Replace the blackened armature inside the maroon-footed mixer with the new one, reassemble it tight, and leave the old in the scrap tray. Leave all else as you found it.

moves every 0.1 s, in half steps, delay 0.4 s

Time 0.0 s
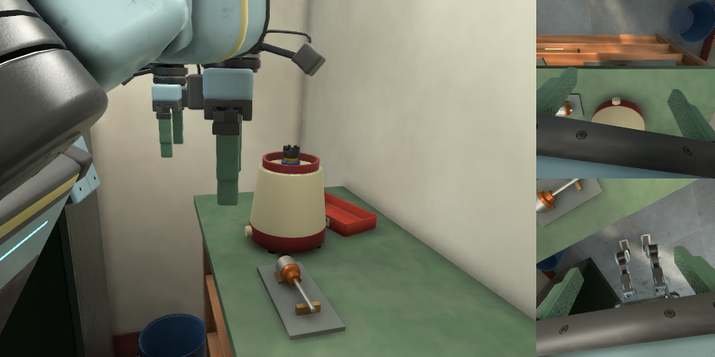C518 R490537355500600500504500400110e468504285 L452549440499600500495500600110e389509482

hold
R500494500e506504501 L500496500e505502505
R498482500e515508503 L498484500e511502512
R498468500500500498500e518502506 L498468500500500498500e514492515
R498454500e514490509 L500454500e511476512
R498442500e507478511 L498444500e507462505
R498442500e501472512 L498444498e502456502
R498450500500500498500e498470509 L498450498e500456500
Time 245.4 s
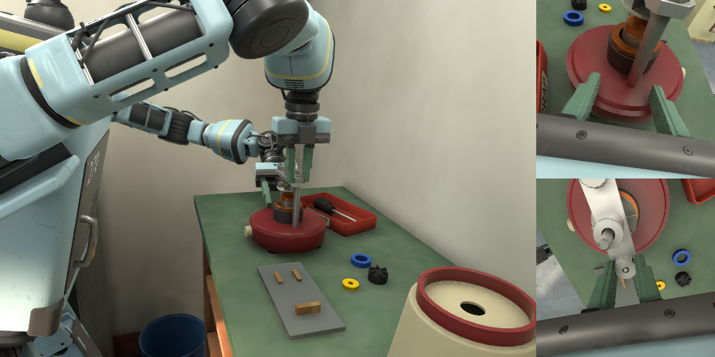C518 R518562439500600500598500522022e496486369 L511586464515545412401499483060e431554540

R502500500
hold
R500500502500494500500
R502500502500474500500
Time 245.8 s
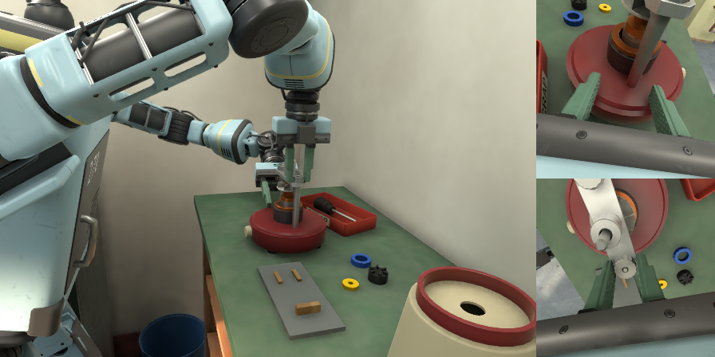C518 R518562439500600500598500520032e496486369 L511586464515545412401499483060e431554540

R502502500498450500500
R502502500498424500500
R500502502500406500500
R500502502500398500500
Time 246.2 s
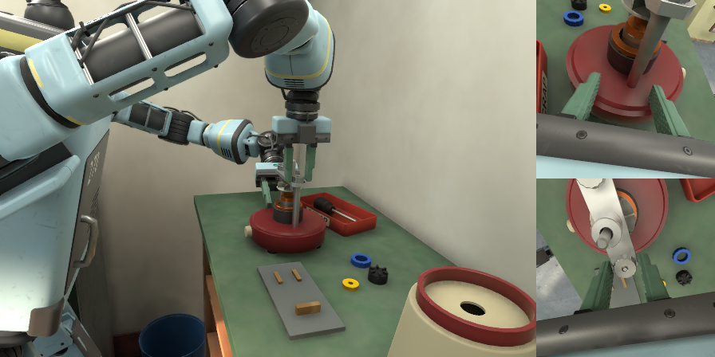C518 R518562439500600500597500524032e496486369 L511586464515545412401499483060e431554540

R500502500500396502500
R502502500500396502500
R502502502500396500500e507516494
R502500502500396500500
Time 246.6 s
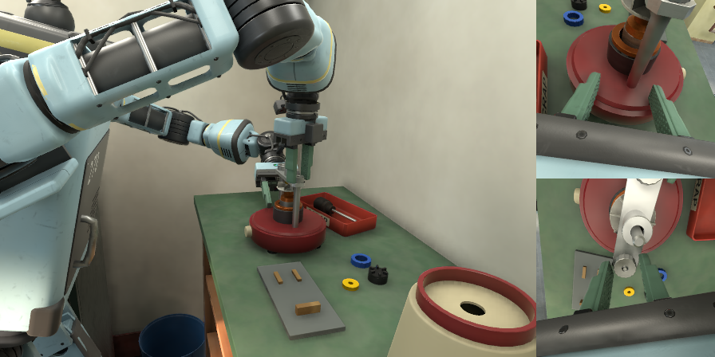C518 R518562439500600500567500574032e498490368 L511586464515545412401499483060e431554540

R500500502500396500500
R500502502500398500500
R502502500500396500500
R502502500500396500500
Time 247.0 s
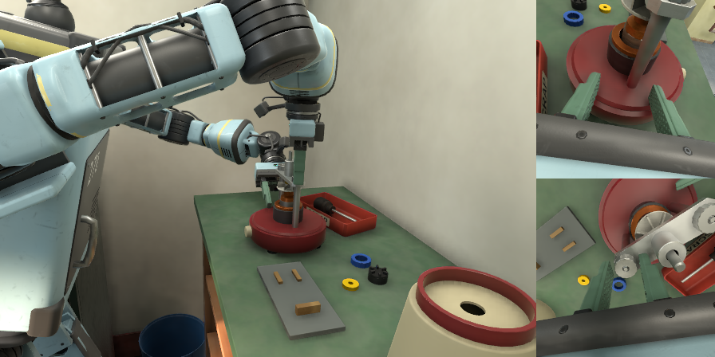C518 R518562439500600500496500600032e500494366 L511586464515545412401499483060e431554540

R502500502500400502500e503510497
R502502502500414502500
R500500502500434500494
R500502500500462500500
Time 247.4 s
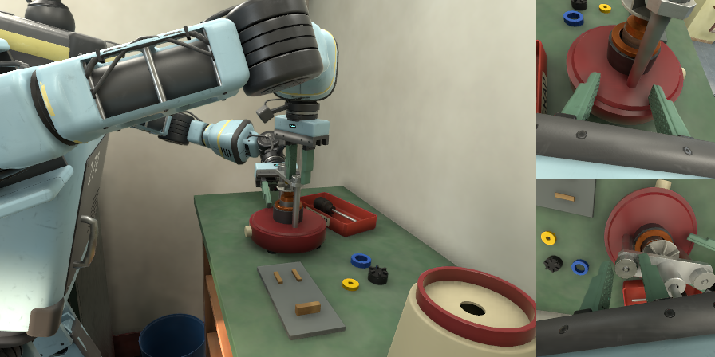C518 R518562439500600500428500570032e502498365 L511586464515545412401499483060e431554540

R502502500500488500494
R502502502500500500494
hold
R502502502500500500500
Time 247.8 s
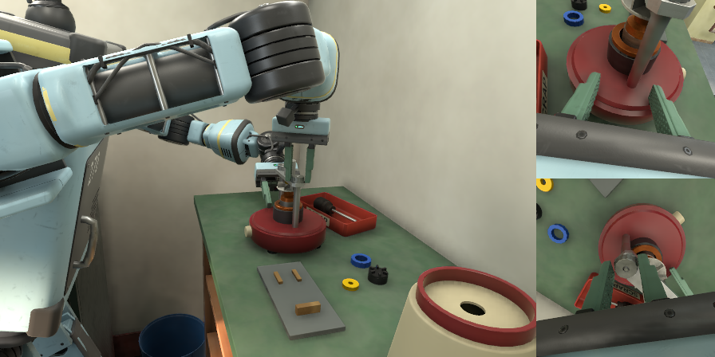C518 R518562439500600500402500520026e502500365 L511586464515545412401499483060e431555540

R502502502500504500494
R502502502500522500500
R502502502500546500500
R502502502500570500500
R502502502500588500500
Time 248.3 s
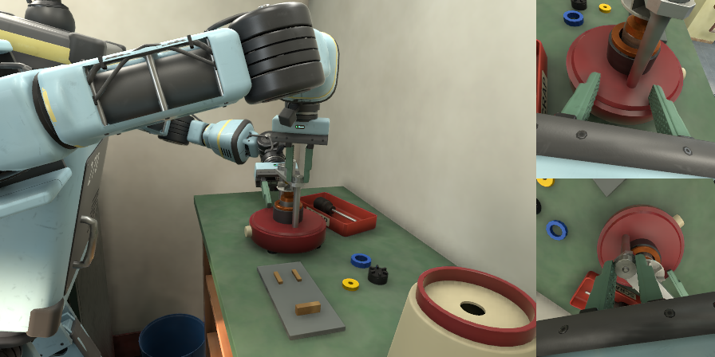C518 R518562439500600500402500518024e502501365 L511586464515545412401499483060e431555540

R502502502500596500500
R502502502500596500500e493480504
R502502502500596500500
R502500500500598500500
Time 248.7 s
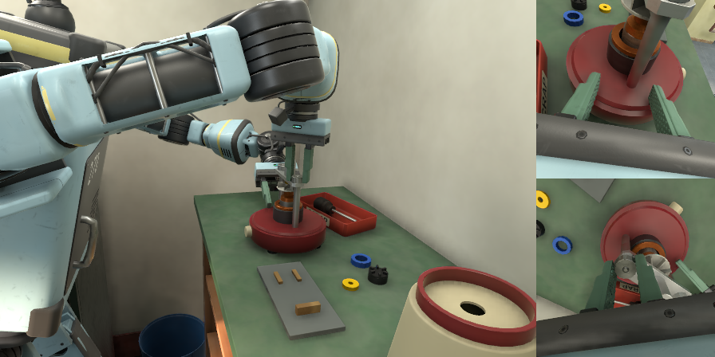C518 R518562439500600500412500547024e502500365 L511586464515545412401499483060e431555540

R502500500500598500500
R502500500498598500504
R502500500498600500504
R502500500500596500504e489476507
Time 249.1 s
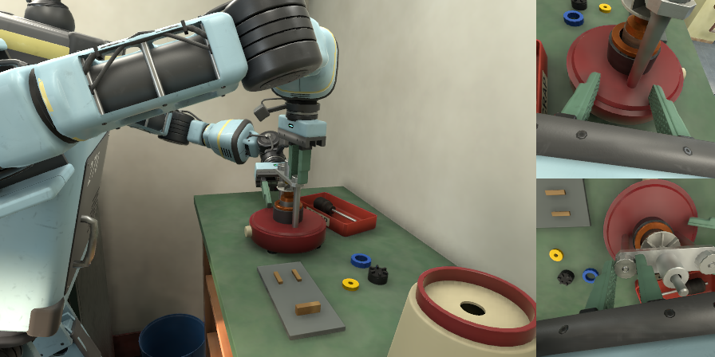C518 R518562439500600500463500593024e501496365 L511586464515545412401499483060e431554540

R500500500500582500500
R502500502500562500500
R502500502500534500504
R502500500500514500500
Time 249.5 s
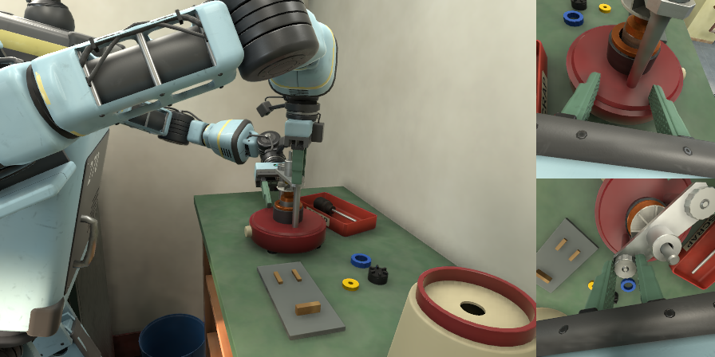C518 R518562439500600500533500594025e499493366 L511586464515545412401499483060e431554540

hold
hold
hold
hold
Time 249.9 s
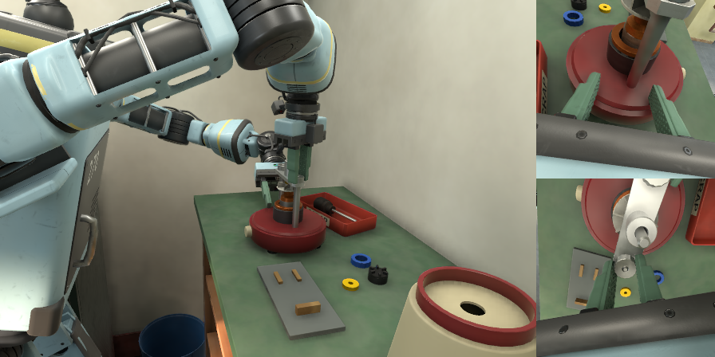C518 R518562439500600500570500571024e498490367 L511586464515545412401499483060e431554540

R502500502500504500490
hold
R502500502500512500500
R502502502500522500500
R502502502500528500500
R502502502500526500500
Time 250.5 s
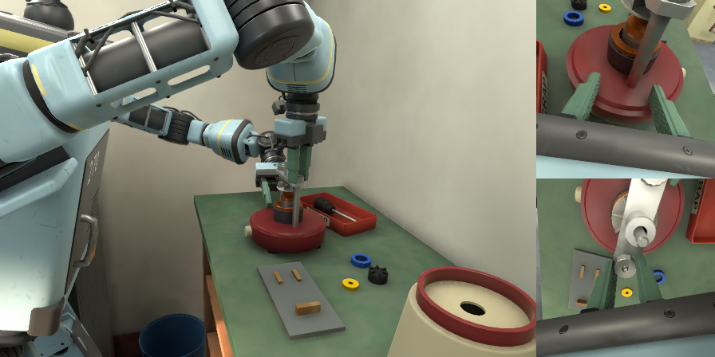C518 R518562439500600500571500570023e498490367 L511586464515545412401499483060e431554540

R502502502500518500500
hold
hold
R502500502500504500510 L499506506
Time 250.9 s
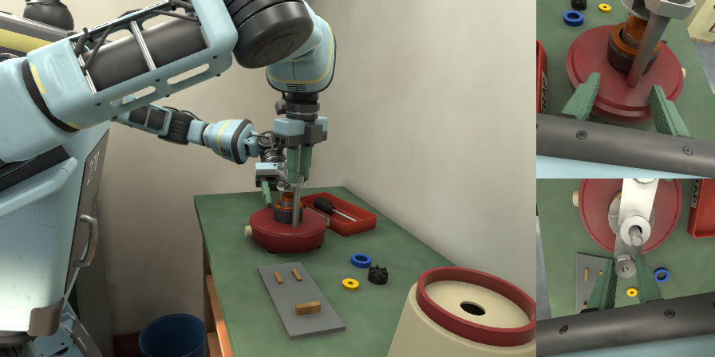C518 R518562439500600500578500562023e498489368 L511586464515545412401499483060e431554540

R502500502500504500509 L497492513
L497462521500500498500
L496432530493500495516
L492416537487500497500
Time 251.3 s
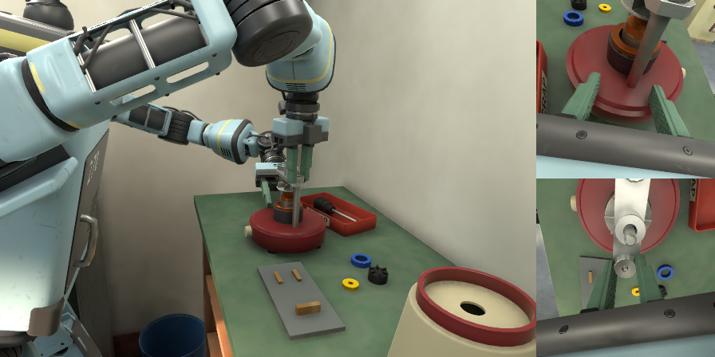C518 R518562439500600500582500557024e497489368 L511586464515545412401499483060e431554540

L491408541481502496500
R500504500 L493406543477502497500
R500500500 L493408543477500497500
R500482498 L493408543479500497500e483480516
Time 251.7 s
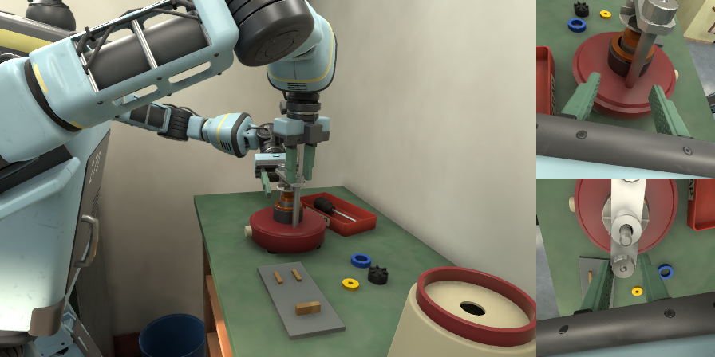C518 R518562439500600500583500556033e497488368 L511579468515544411401500483061e429551543

R500464492500494500500 L493412541479500497500e487480515
R511466465500472500500 L493432532483500498500
R521478436500448500500 L496456519489500498500
R527490412500430502500 L500480508
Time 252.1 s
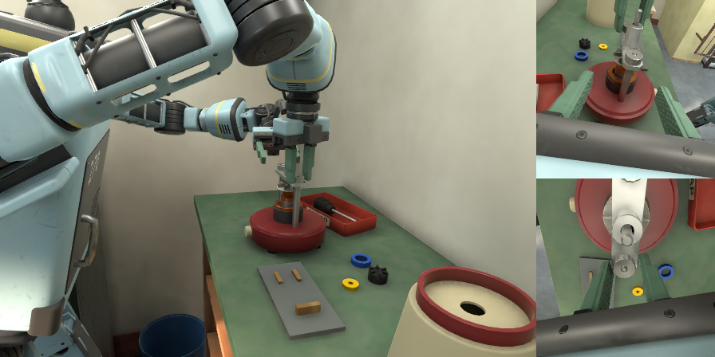C518 R518562439500600500583500556033e497488368 L509559477516530406401500483076e425548546

R531500401498422502500
R530504397498418500500
R529502399500418500500e496514409
R529502399500418500500
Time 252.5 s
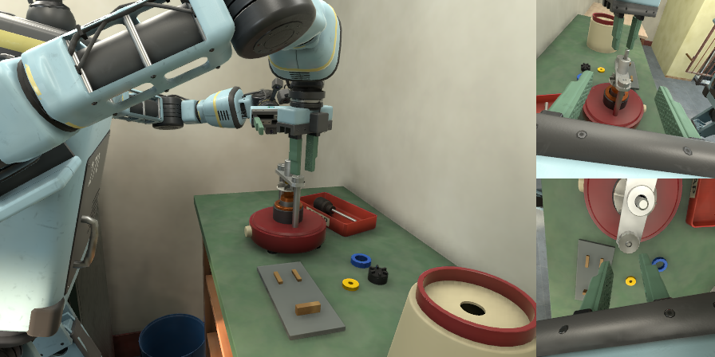C518 R520555432500600500570500571033e498487360 L507544484517518403401500483076e423544549

R531504399500418500500
R531506399498418500500
R531502399498416500500
R531502399500416500500
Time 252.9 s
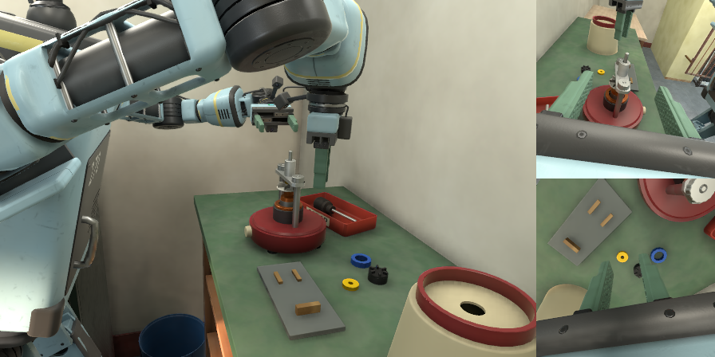C518 R526555411500600500518500598033e499490340 L508543484517518403401500483076e423544549

R531504399500418500500e475522432
R530504397500418500500e472518437
R531500399498416500500
R529504399498416500500
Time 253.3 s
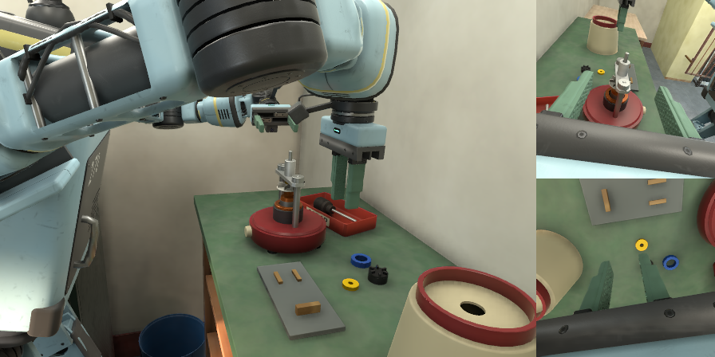C518 R533556389500600500459500591033e496496322 L508543484517518403401500483076e423544548

R531502399500418500500
R529502399500418500500
R528502406498422500500
R523502427498440500500 L500500500
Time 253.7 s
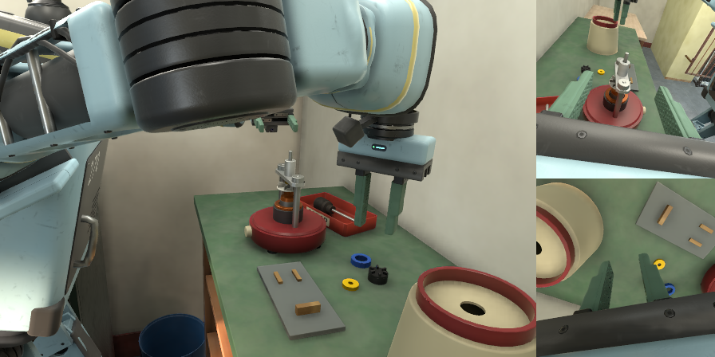C518 R539556367500600500414500551033e490501308 L507543484517518403401500483076e423544548

R516502451500460500500
R507500478500478500500
hold
hold
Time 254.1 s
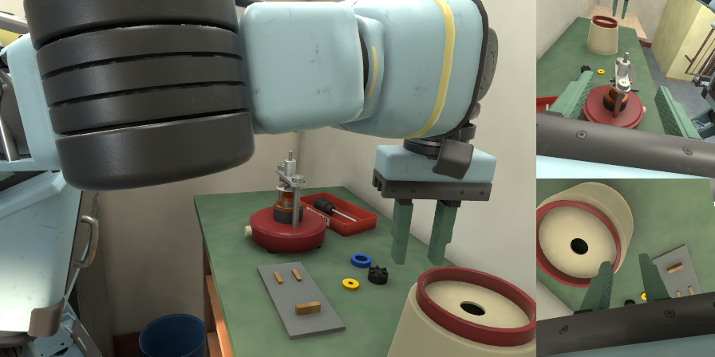C518 R545556346500600500400500494033e485506299 L507543484517518403401500483076e423544548

hold
hold
hold
R498500500
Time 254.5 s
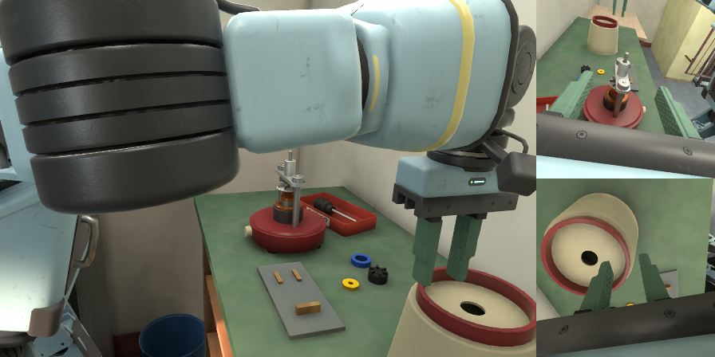C518 R547557339500600500403500475033e483507297 L507543484517518403401500483076e423544548

hold
hold
hold
R500516502e498498498
R498532502
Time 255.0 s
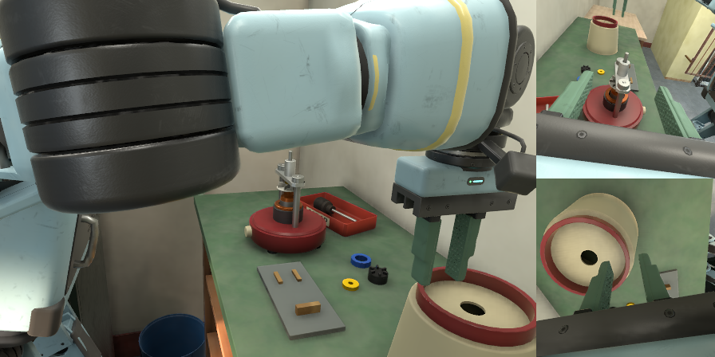C518 R547557339500600500403500475033e483507297 L508543484517518403401500483076e423544548

R498542502
R500542500 L500498500500500498500
R500538498
R500528500
hold
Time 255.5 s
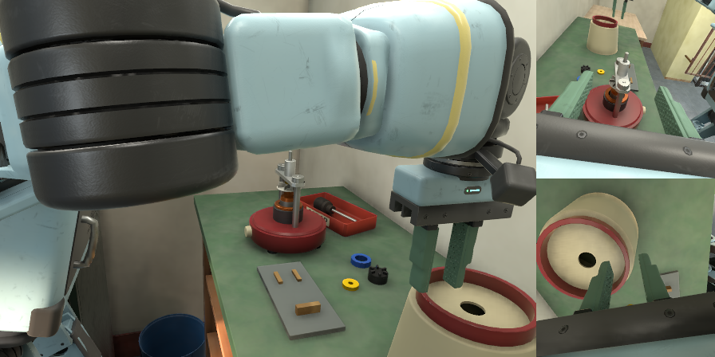C518 R547560340500600500403500475033e483507297 L507543484516518403401499483076e423545549

hold
R500500500
R500500500500500498467
hold
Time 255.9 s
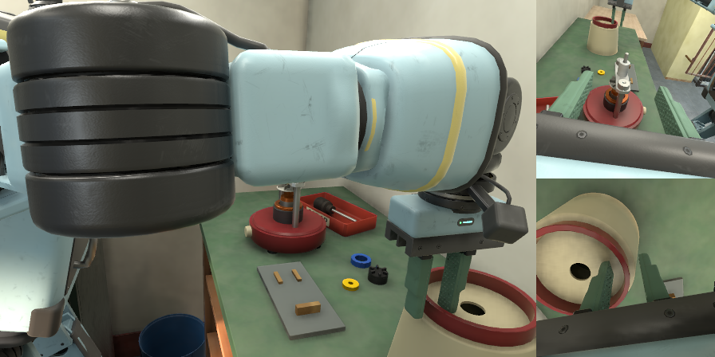C518 R547568339500600500403500475033e483510297 L507543484517517403401500483076e423545549

hold
hold
hold
hold
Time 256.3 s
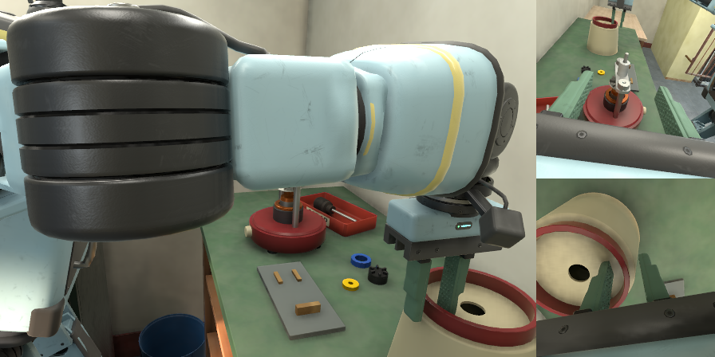C518 R547568340500600499403500475033e483510296 L507543484517517403401500483076e423545549

hold
hold
hold
hold
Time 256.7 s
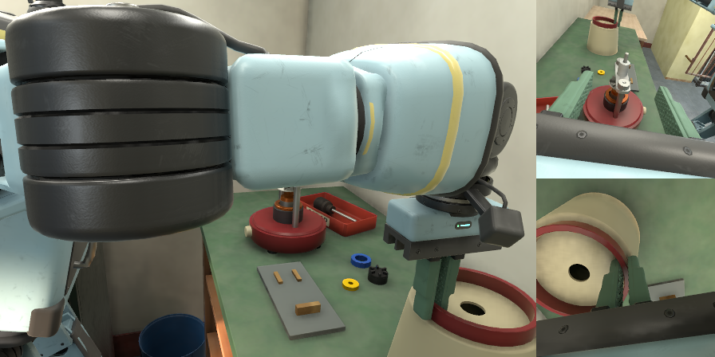C518 R547568340500600499403500475006e483510296 L507543484517517403401500483076e423545549

R500486500
R499470504
R492452520
R482442539
R471440564e508470519
R463444582e512466526
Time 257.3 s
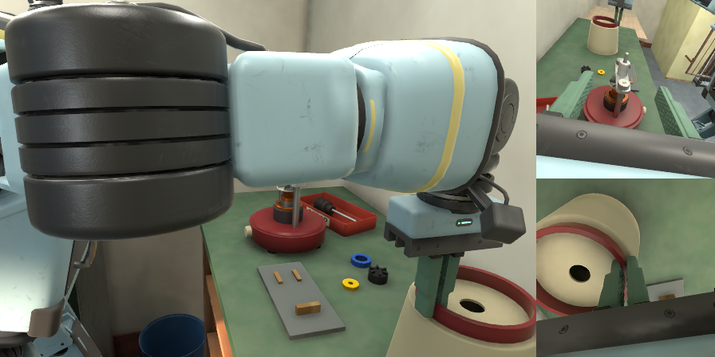C518 R547566339500600499403500475006e483510296 L508543484517517403401500483076e423545549

R461446591e515466531
R461446593e519466539
R459448591e520466543
R459442591e517460547
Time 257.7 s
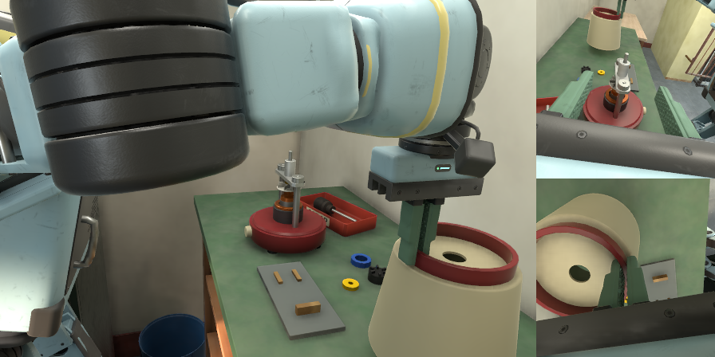C518 R542554350500600499403500475006e484505299 L507543484517517403401500483076e423544548

R458448589e518462553
R461444591e514460554
R461450591e516462564
R461446593e510458565
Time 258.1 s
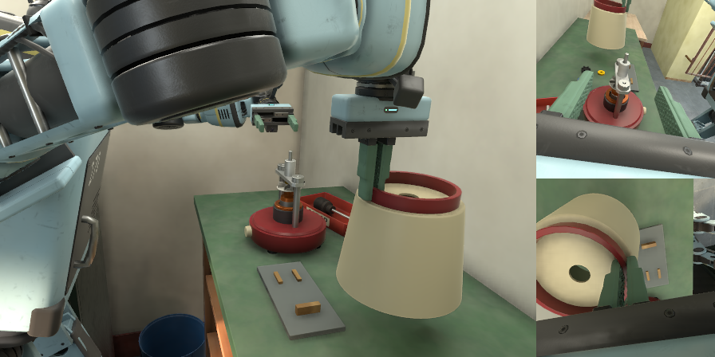C518 R534543369500600499403500475006e488497307 L508543484517517403401500483076e423544548

R459444591502500500500
R459446591
R461446591
R461446591
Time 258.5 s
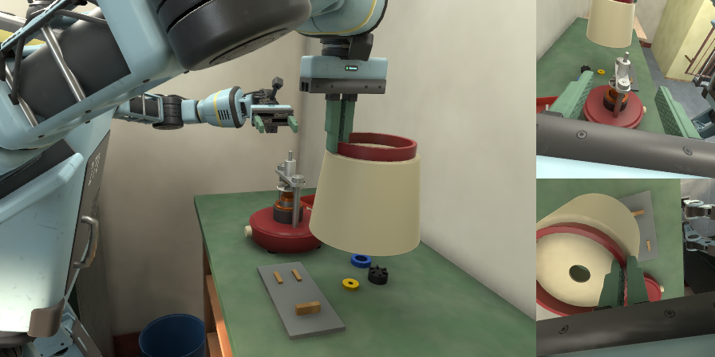C518 R525531389500600499403500475006e492489319 L508543484516517403401500483076e423545548

R461448591e489462580
R459446591e482460586
R459446591
R461448591
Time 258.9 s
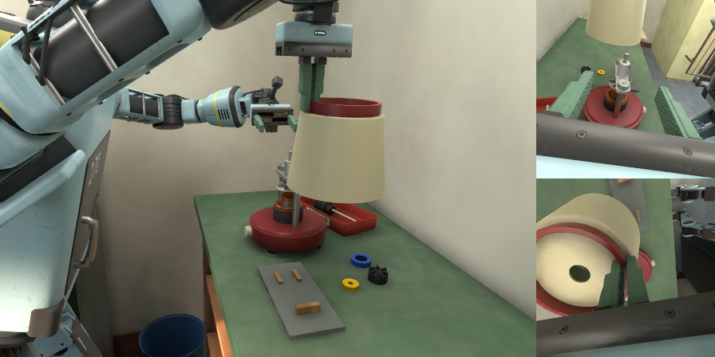C518 R516520409500600500403500475006e493481335 L507543484517517403401500483076e423545549

R461446591
R462454586
R468488569
R479526546
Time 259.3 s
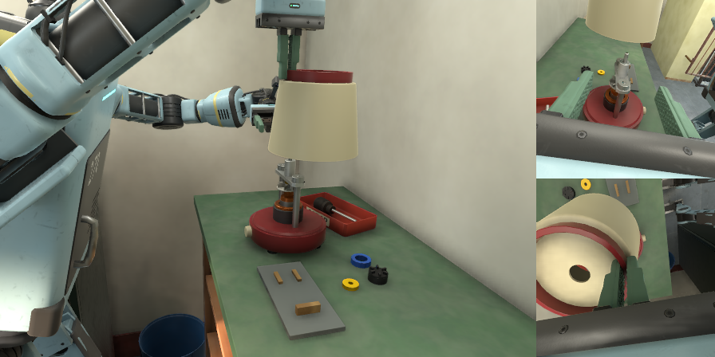C518 R508508428500600500403500475006e490473354 L507543484517517403401500483076e423544548

R493566522
R499588506e524524487
R502596498e526526480
R500592498e525528484
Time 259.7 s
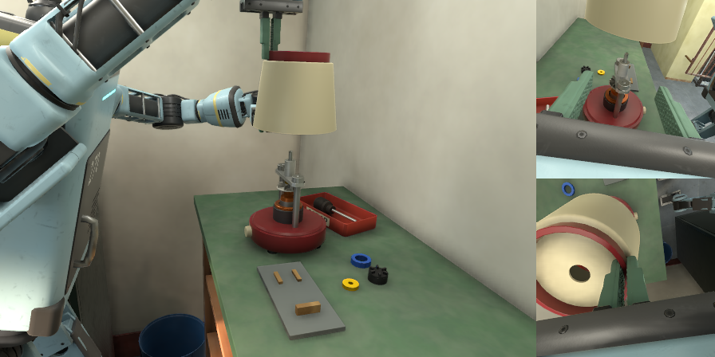C518 R500502445500600500403500475006e484470372 L507543485517517403401500483076e423544548

R498592500e523530491
R500592500
R500580500
R500574498
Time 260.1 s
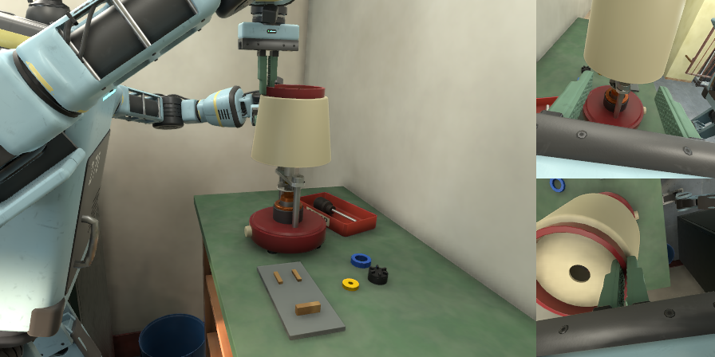C518 R500521446500600500403500475006e488475371 L508543484517517403401500483076e423544548

R500560500
R500548500
R500538500
R500528500
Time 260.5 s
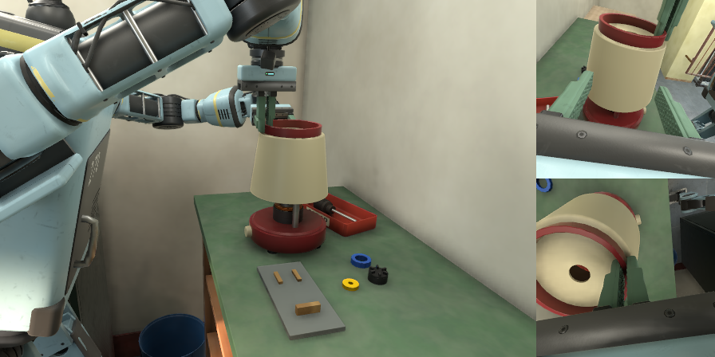C518 R500540447500600500403500475006e493482370 L508543484517517403401500483076e423544548

R500514500
R500504500
hold
hold
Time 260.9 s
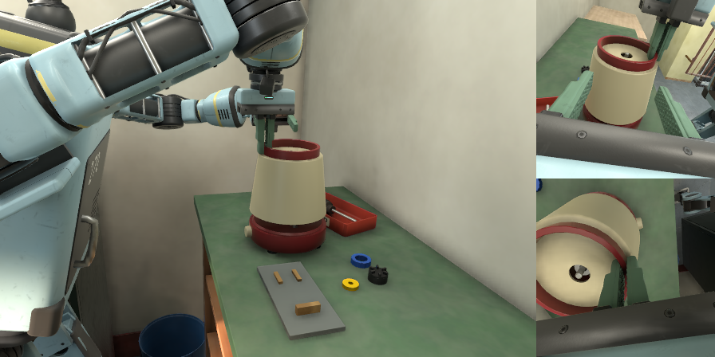C518 R500550446500600500403500475006e496487370 L507543484517517403401500483076e423544548

R500502502
R502506502
R500510502
R500512500
R500512500
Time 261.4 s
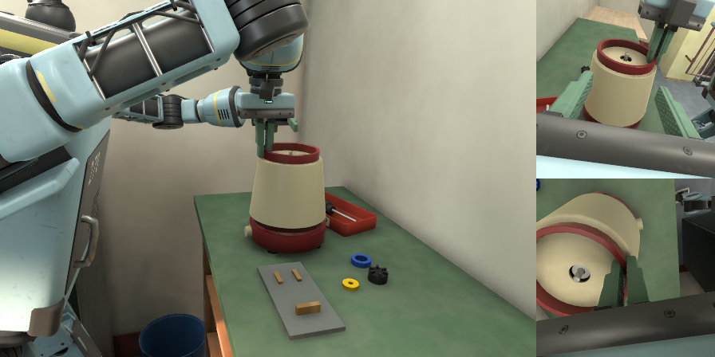C518 R500551446500600500403500475006e496488370 L507543484517517403401500483076e423544548

R500510500
hold
hold
hold
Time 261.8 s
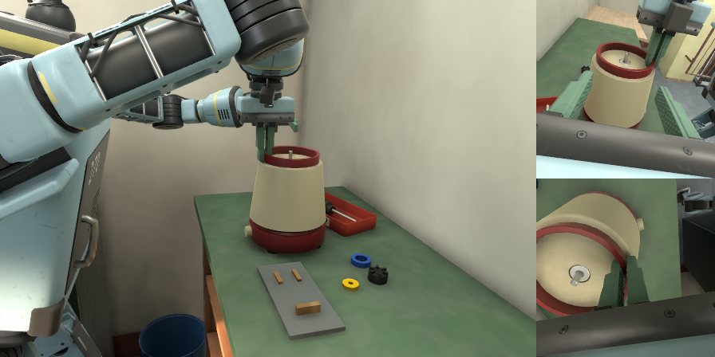C518 R500554447500600500403500475006e497489371 L508543484517517403401500483076e423544548

hold
R500504500
R500510500
R500514500
R500512500
R500508500
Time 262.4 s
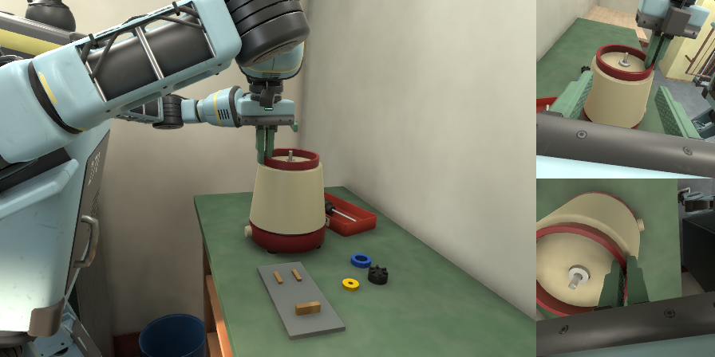C518 R500555447500600500403500475006e497489371 L507543484517517403401500483076e423544548

hold
hold
R500504500
R500502498502500500524
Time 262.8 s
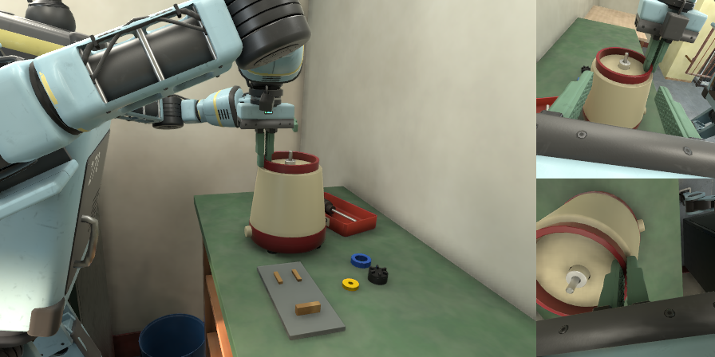C518 R500556447501600500403500475006e497490371 L507543484517517403401500483076e423544548

hold
hold
hold
R500498500
R500484500
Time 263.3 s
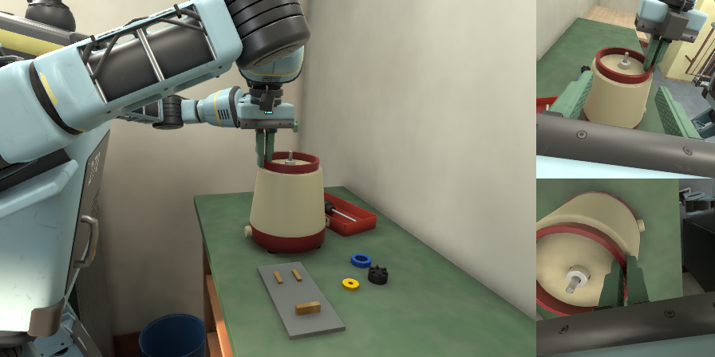C518 R500557447500600500403500475011e497490371 L508543484517517403401500483076e423544548

R500466500e491480498
R500442502e485468499
R504426499500498500524
R526442490500496500500
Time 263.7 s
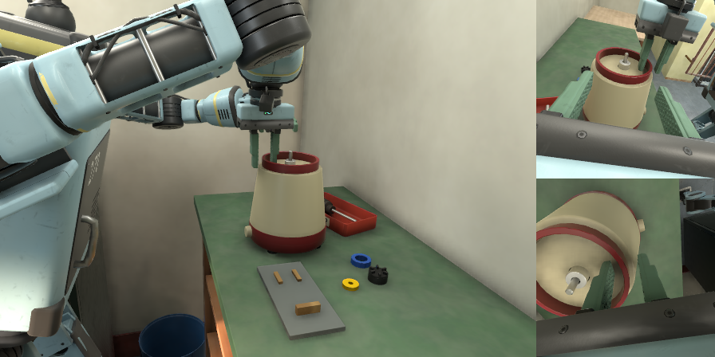C518 R500557447501600500403501475030e497490371 L507543484517517403401500483076e423544548

R551472478500494500500
R575506467498494500500
R588524462498494500500
R594534461500494500500
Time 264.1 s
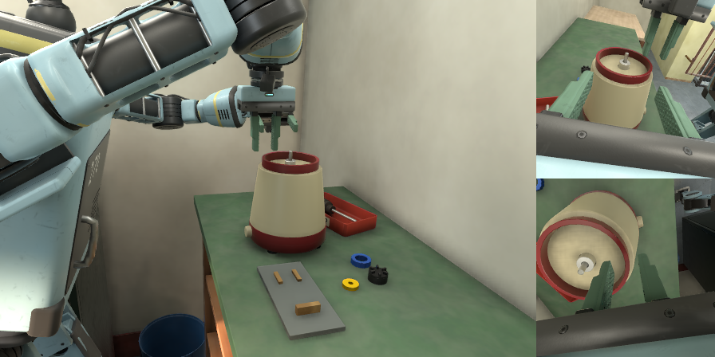C518 R500545447501600500403501475037e495485370 L507543484517517403401500483076e423545548

R594534461500492500500
R593534459500492500500
R591536459500494500500
R588540462500494498500
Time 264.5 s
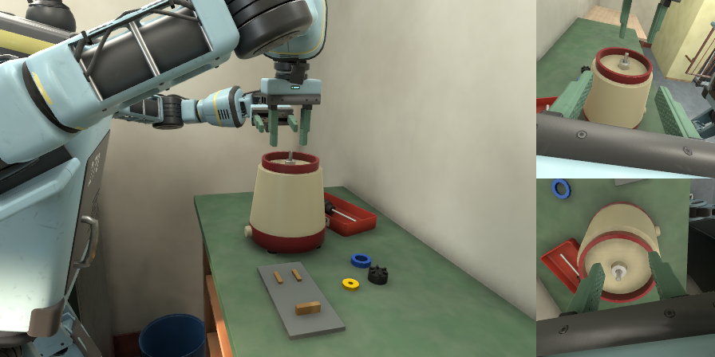C518 R514544440500600500404500471054e498488366 L508543484517517403401500483076e423545548

R580546466500494498500
R566556473500494500500
R551566480500494500500e506536509
R532580487500492498500
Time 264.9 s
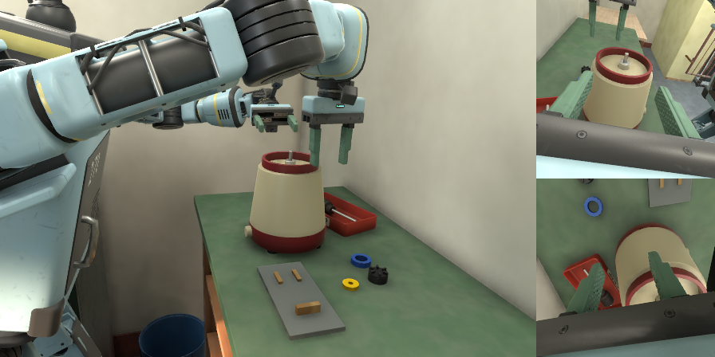C518 R534552432499600500406500466054e501496362 L507543484517517403401500483076e423544548

R519590492500492498500
R507600496500494500500
R502598500502494500500
R500578500
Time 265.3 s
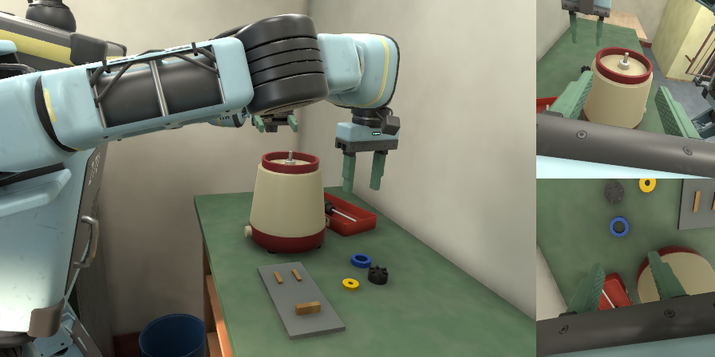C518 R549564425499600500408499461054e503505364 L508543484517517403401500483076e423544548

R500550500500498500500
R500522502500498500500
R498508502
hold
